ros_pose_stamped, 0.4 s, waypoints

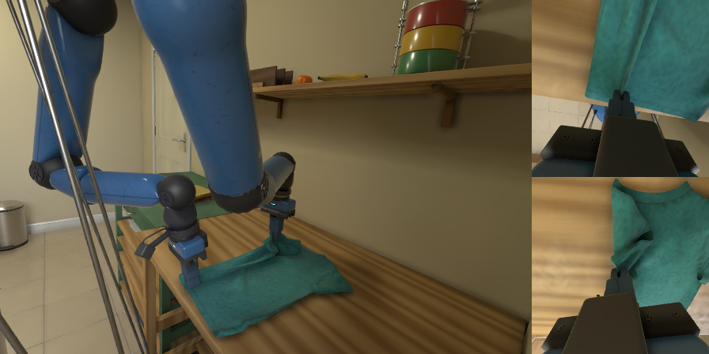R 516 56 65, 0 0 -100, 21 -98 0, 4. L 237 39 27, 17 0 -99, 0 -100 0, 4. Base. Camera 6 -446 397, 65 73 -21, 75 -65 8
right_pose: {position: {x: 0.5155, y: 0.0559, z: 0.0651}, orientation: {x: 0.994, y: 0.105, z: -0.002, w: 0.002}}
right_gripper: {position: 0.0040}
left_pose: {position: {x: 0.2370, y: 0.0392, z: 0.0267}, orientation: {x: 0.996, y: 0.002, z: 0.085, w: 0.001}}
left_gripper: {position: 0.0036}
base: {forward: 0.0000, left: 0.0000, turn_left: 0.000}

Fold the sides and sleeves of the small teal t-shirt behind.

right_pose: {position: {x: 0.5171, y: 0.0761, z: 0.0434}, orientation: {x: 0.985, y: 0.174, z: 0.000, w: -0.001}}
right_gripper: {position: 0.0000}
left_pose: {position: {x: 0.2369, y: 0.0391, z: 0.0268}, orientation: {x: 0.996, y: 0.002, z: 0.085, w: 0.001}}
left_gripper: {position: 0.0058}
base: {forward: -0.0001, left: 0.0000, turn_left: 0.000}
